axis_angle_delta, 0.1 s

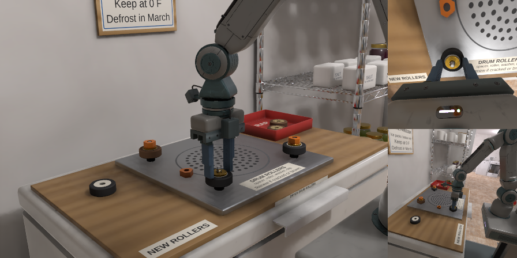R 418 131 72, 0 0 -100, 0 -100 0, 45. Camera -137 674 381, 73 -63 -27, -66 -75 -4

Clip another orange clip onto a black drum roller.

position: 0.7 0.0 0.5; rotation: 0.34 -0.94 0.05 0.1
